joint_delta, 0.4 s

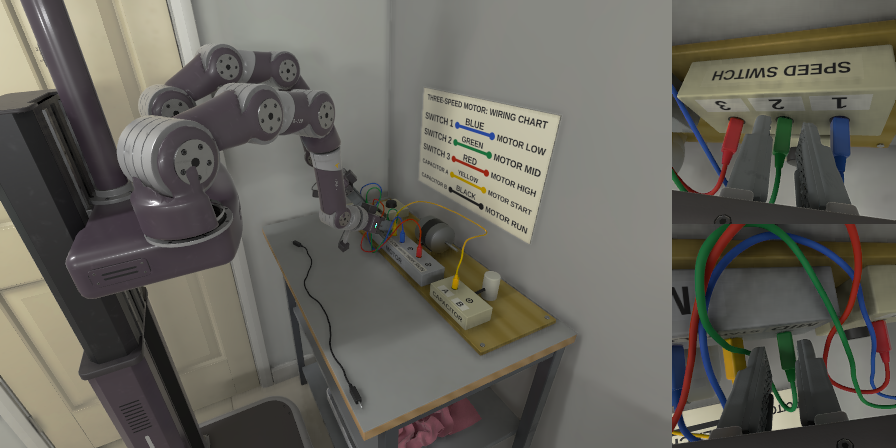R joints -33 80 9 83 13 -53 -2, 566 94 77, 81 32 -49, -36 93 0, 22. L joints 16 61 26 80 -54 -28 19, 569 251 77, 56 -23 -79, 37 93 -1, 22. Torso joints 876. Base. Camera 97 -730 610, 31 82 -49, 92 -39 -6

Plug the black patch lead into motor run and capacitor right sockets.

R542317540704427573516500 L491375522610507585480500 B500500500
